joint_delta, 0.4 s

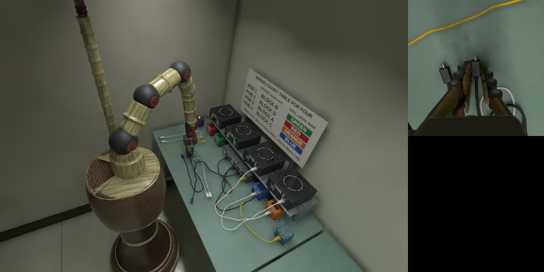R joints -34 43 23 105 20 7 -70, 432 289 21, 0 5 -100, 100 -8 0, 15. Torso joints 377. Base. Camera 124 -779 1164, 27 71 -65, 95 -30 7

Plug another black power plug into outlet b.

R499498492509489501517485 B500500500
